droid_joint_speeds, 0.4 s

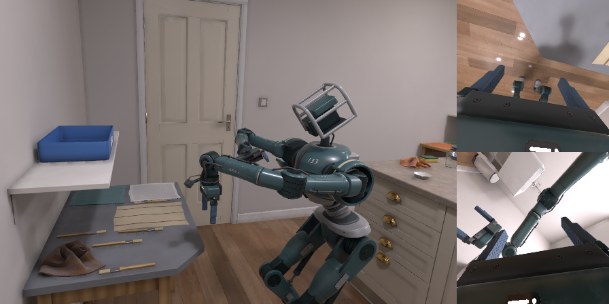R joints 106 59 -99 133 -8 6 -46, 364 1 1066, 18 98 -7, -87 19 46, 110. L joints 98 14 -89 59 95 -97 45, 577 90 914, 0 0 -100, 0 -100 0, 110. Torso joints 266. Base. Camera 871 1141 1426, -32 -92 -24, -95 32 4

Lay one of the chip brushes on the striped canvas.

[-0.04, -0.06, 0.09, 0.04, 0.97, -1.01, 1.31, 0.00, 0.00, 0.00, 0.00, 0.00, 0.00, 0.00, 0.00, 0.00, -0.001, 0.000, 0.000, 0.000]
